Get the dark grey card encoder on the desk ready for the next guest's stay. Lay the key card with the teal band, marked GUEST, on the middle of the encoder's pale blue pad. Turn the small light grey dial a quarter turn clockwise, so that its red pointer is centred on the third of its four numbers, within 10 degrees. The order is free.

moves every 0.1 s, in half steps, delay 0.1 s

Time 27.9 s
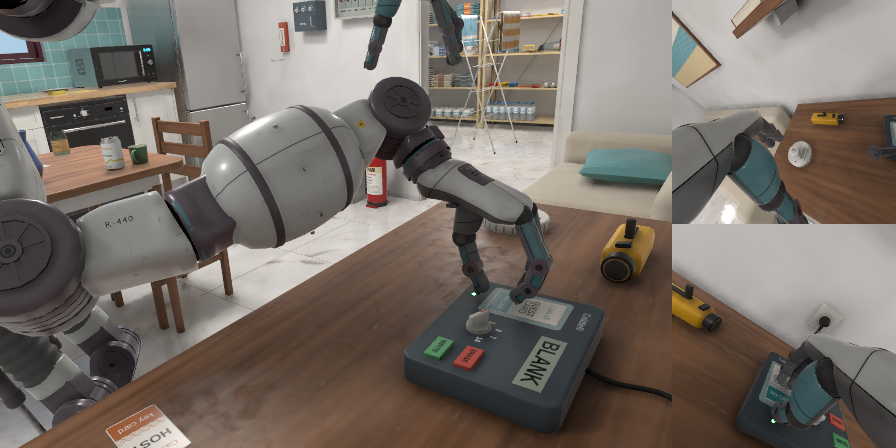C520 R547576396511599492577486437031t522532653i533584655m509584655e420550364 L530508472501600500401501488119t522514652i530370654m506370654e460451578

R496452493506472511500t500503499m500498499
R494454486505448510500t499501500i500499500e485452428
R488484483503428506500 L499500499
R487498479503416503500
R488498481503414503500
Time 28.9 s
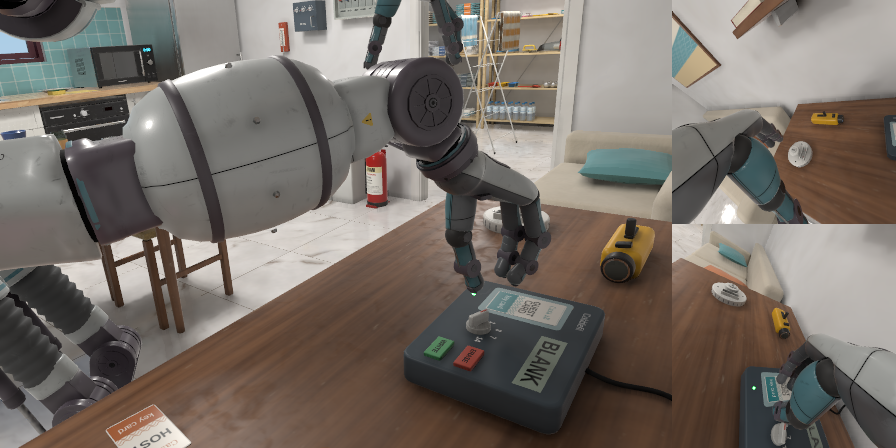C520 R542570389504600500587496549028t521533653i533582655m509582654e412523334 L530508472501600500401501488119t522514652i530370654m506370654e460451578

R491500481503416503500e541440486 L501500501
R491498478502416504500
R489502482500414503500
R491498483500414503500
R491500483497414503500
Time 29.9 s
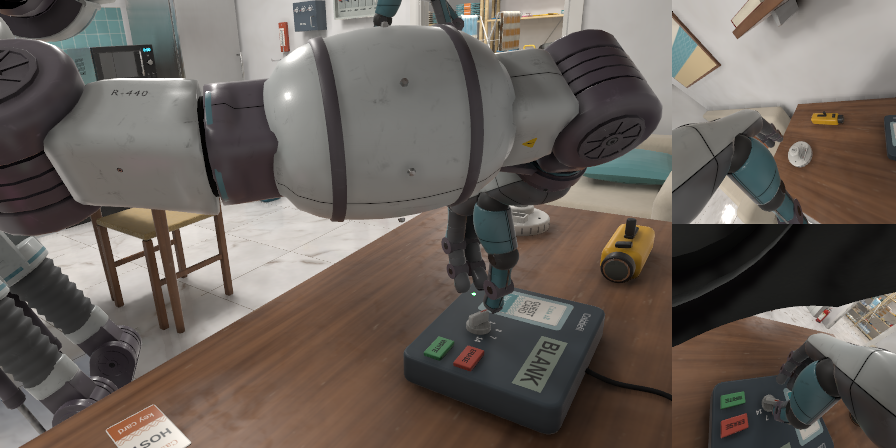C520 R536570381501600501466499594028t521533653i533582655m509582654e440514348 L530508472501600500401501488119t522514652i530370654m506370654e460451578

R496522493496464502500
R497530497497480503500e518496516
R499532499e509500511
R499524499
R500512500
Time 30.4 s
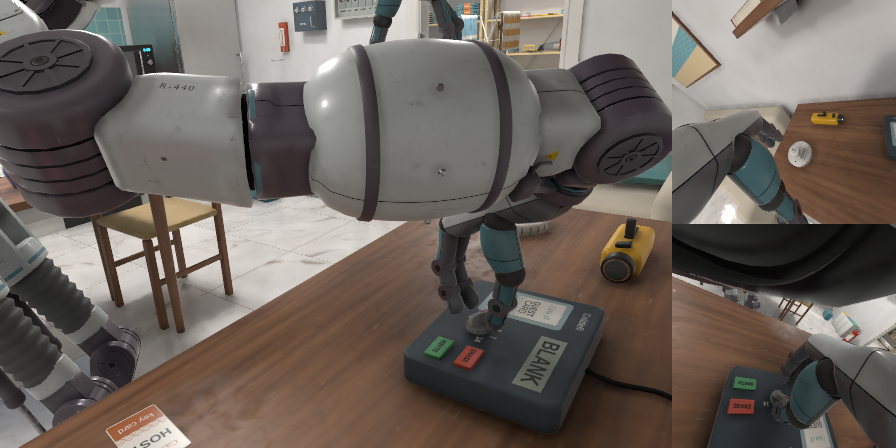C520 R536576380500600500451500587028t521533653i533582655m509582654e444514353 L530508472501600500401501488119t522514652i530370654m506370654e460451578

hold
hold
hold
Rt500504500i500497500m500498501
Rt500505500i500495500m500496501
Rt500505500i500495500m500496500
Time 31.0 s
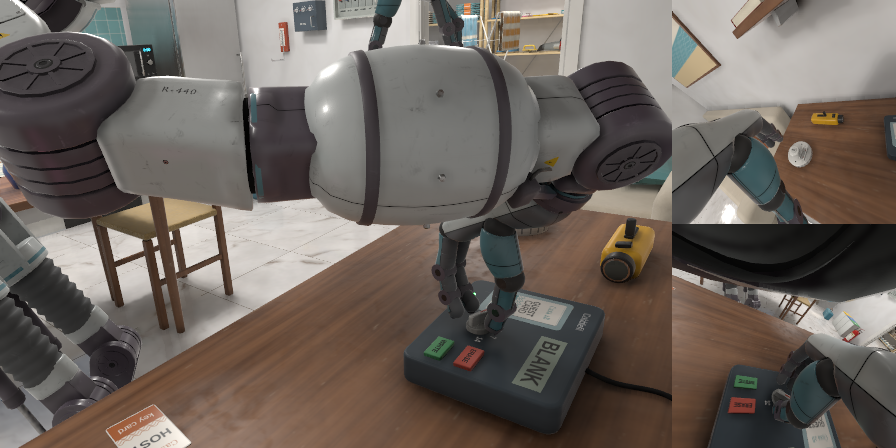C520 R536576380500600500451500587023t521536653i533580655m509580655e444514353 L530508472501600500401501488119t522514652i530370654m506370654e460451578

Rt500505500i500495500m500494500
Rt500505500i500495500m500494500
Rt500505500i500495500
Rt500505500i500495500m500494500
Rt500505500i500495500m500494500
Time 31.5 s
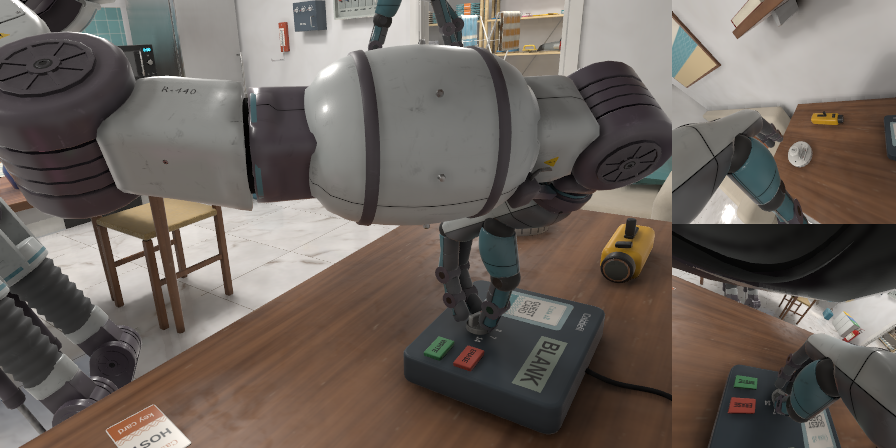C520 R536576380500600500451500587009t521543654i533572655m509573655e444514353 L530508472501600500401501488119t522514652i530370654m506370654e460451578

Rt500505500i500494500m500499500
Rt500500499i500494500
Rt500504498i500499499m500496498
Rt501507498i499498498m500494498
Rt501511497i499497498m500493498
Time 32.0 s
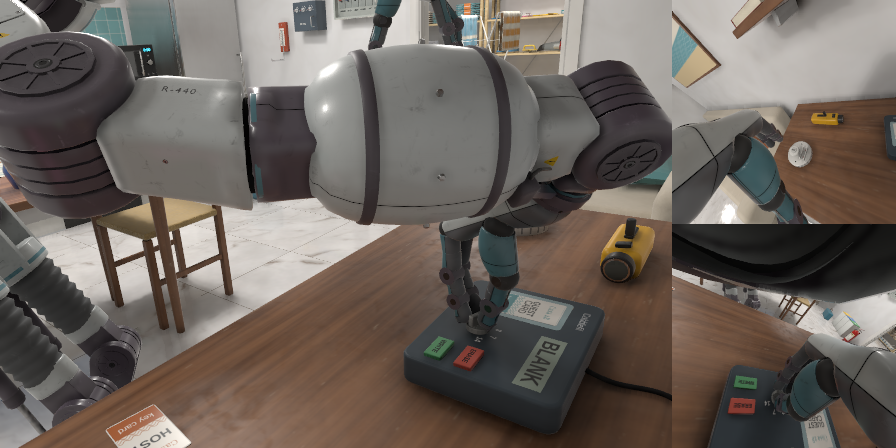C520 R536576380500600500451500587005t521544653i534568655m509571655e444514353 L530508472501600500401501488119t522514652i530370654m506370654e460451578

Rt501509498m500494498
R501502499500508500500
R501502499499528499500t501510497
R503502497499552499500t500511497i499496499m499493497
R503500497500572500500
R503502497501588499500
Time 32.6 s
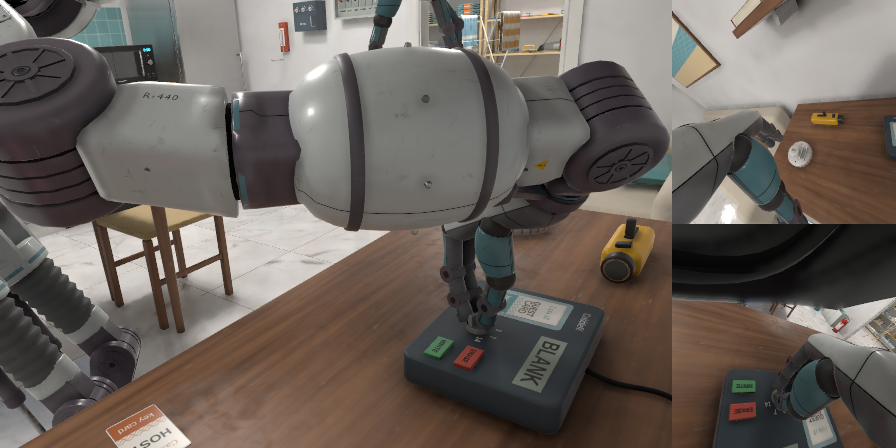C520 R536576380500600499473501596003t522546653i533569655m509570655e437516347 L530508472501600500401501488119t522514652i530370654m506370654e460451578

R501502499501600499500e403508426
R501502499500604497500
R501502499501598499500
R500502500501590496500
R500502500501582496500
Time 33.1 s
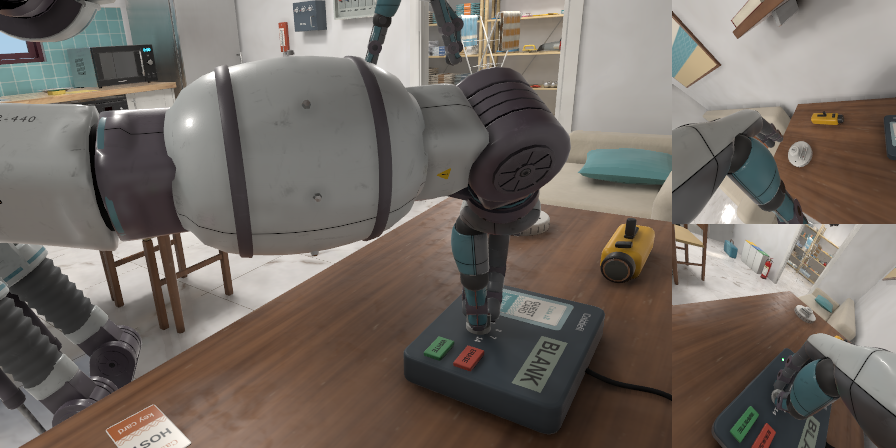C520 R536576380498600499552502585002t522546653i533569655m509570655e416516331 L530508472501600500401501488119t522514652i530370654m506370654e460451578

R500502500501572496500
R500502500503554497500
R500502500501536499500
R500502500501518499500i499494498m500496499
hold
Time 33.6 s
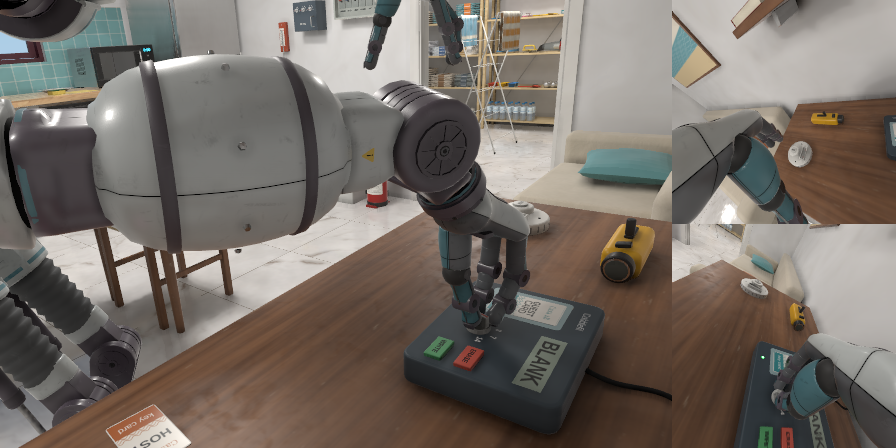C520 R536576380500600500586500551002t521546653i533569655m509569655e409513326 L530508472501600500401501488119t522514652i530370654m506370654e460451578

hold
R501500501t500508497i499496498m500497498
R500498500t500503499i500498499m500499499
Rt500499500i500501500m500501500
R500490500 L500500500
R497464503t500499500i500501500m500501500
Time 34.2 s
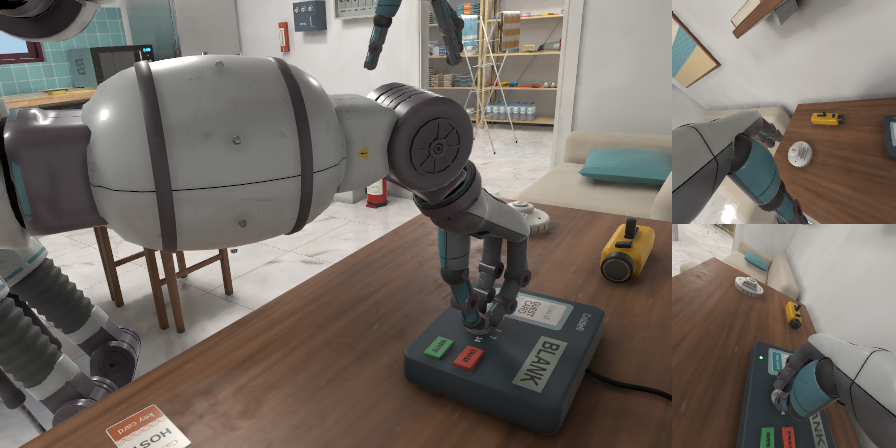C520 R536576380500600500587500550005t522545654i534570655m509571655e408513326 L530508472501600500401501488119t522514652i530370654m506370654e460451578

R490434505500504500500i500501500m500501500
R471414514500512500500t500498500i500504500m500503500
R446412523499520501500t500494500i500506500m500506500
R422422534499528501500t500491500i500509500m500508500
R414434537500532500500t500490500i500510500m500510500
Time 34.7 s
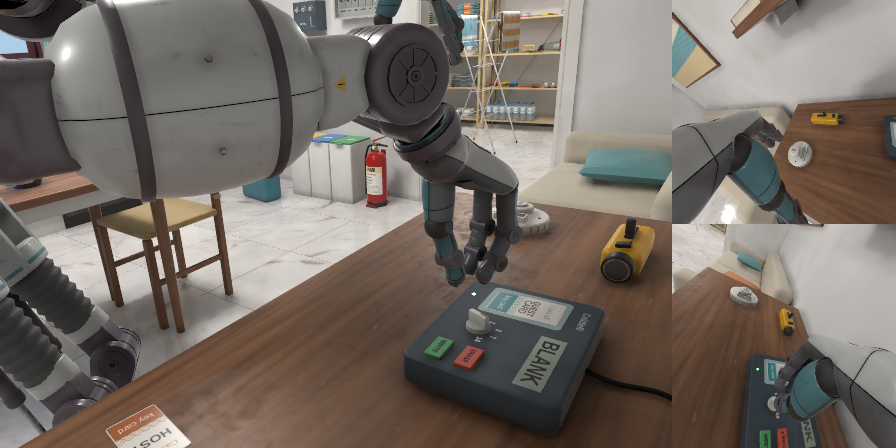C520 R529558383500600500591500541013t521541653i533575655m509575655e403502319 L530508472501600500401501488119t522514652i530370654m506370654e460451578

R418452536501530501500t500489500i500511500m500510500e459438468
R432458529501526501500t500489500i500511500m500511500e471446476
R448470523501520501500t500489500i500511500m500511500
R462480517500514503500t500489500i500511500m500511500
R481490509500508503500t500488500i500511500m500511500
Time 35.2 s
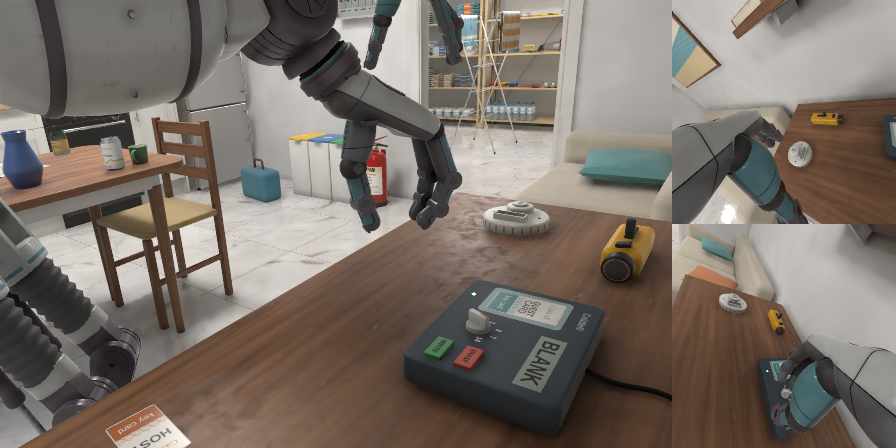C520 R512547391501600500598499519047t521525653i533592655m509592655e395490313 L530508472501600500401501488119t522514652i530370654m506370654e460451578

R494494503t500490500i500510500m500510500
R500500500500500500500
hold
hold
hold
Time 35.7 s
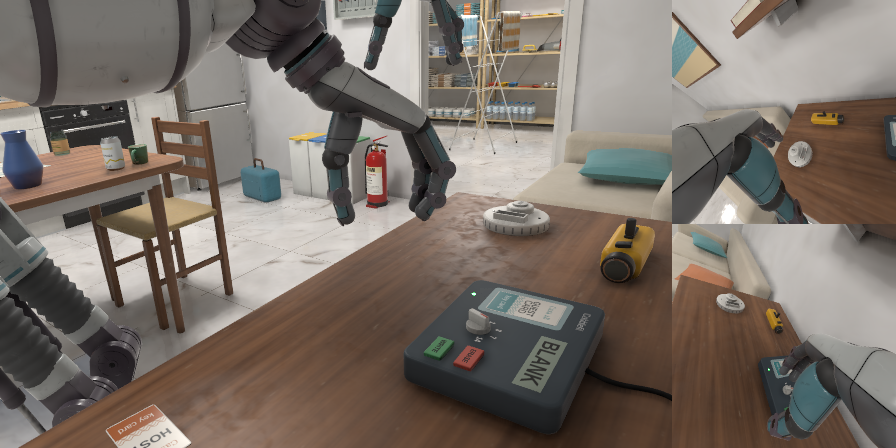C520 R510546391500600500599500517070t521513654i534603655m509603655e395490313 L530508472501600500401501488119t522514652i530370654m506370654e460451578

hold
hold
hold
hold
hold
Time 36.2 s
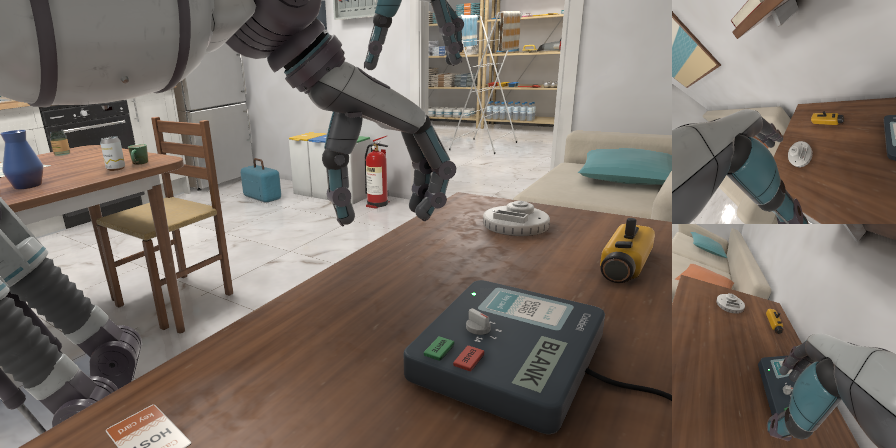C520 R510546391500600500599500517070t521513654i534603655m509603655e395490313 L530508472501600500401501488119t522514652i530370654m506370654e460451578

hold
